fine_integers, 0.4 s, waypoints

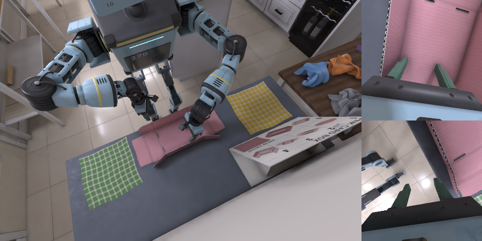R 377 -127 46, 9 8 -99, 95 -29 7, 60. L 565 28 17, 1 -31 -95, -100 -2 0, 70. Base. Camera 870 -93 819, -44 13 -89, 39 92 -6
37661,-12666,4626,-25118,-18621,-1919,6029,56465,2776,1710,20744,-20360,3275,7017,0,0,0

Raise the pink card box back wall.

37840,-15322,3926,-22448,-21823,-124,6802,56331,2878,720,20705,-20455,3164,7024,10,0,0
